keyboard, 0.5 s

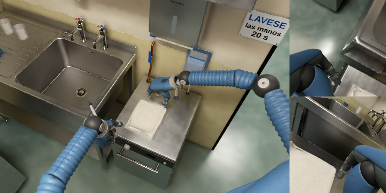R 113 1262 928, -1 100 1, -88 -2 48, 44, tips 27 27 198, 26 123 200, 11 70 120, -18 65 107. L -134 1171 656, 59 59 55, 55 -79 26, 21, tips 27 -42 198, 32 -108 200, 8 -70 120, -18 -65 106. Camera 1335, 2 80 60, 100 -2 0

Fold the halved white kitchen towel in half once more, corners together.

R> d4 r17 s1 L> index 1 0 0
